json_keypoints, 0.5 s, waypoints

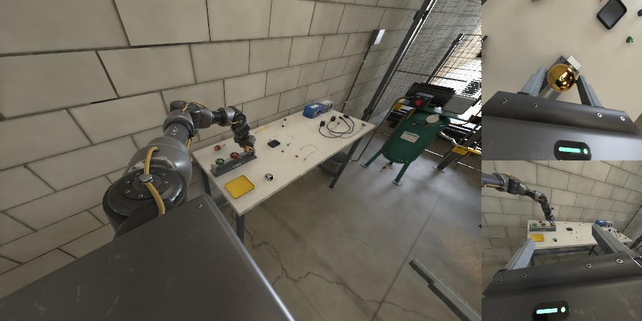R 412 -42 407, 31 95 -7, 88 -26 40, 110. L 586 680 88, 44 25 -86, 51 -86 1, 62. Camera 97 70 661, 44 61 -66, 81 -58 0
{"right": {"points": [374.8, -156.0, 415.2, 355.3, -25.4, 380.8, 469.5, -59.3, 432.9]}, "left": {"points": [534.1, 650.2, 191.9, 607.4, 645.0, 88.5, 565.4, 715.6, 87.8]}}

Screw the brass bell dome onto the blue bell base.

{"right": {"points": [376.8, -156.9, 414.6, 357.2, -26.2, 380.3, 471.5, -60.2, 432.2]}, "left": {"points": [582.2, 620.6, 191.0, 623.4, 677.6, 87.5, 552.6, 683.8, 87.1]}}
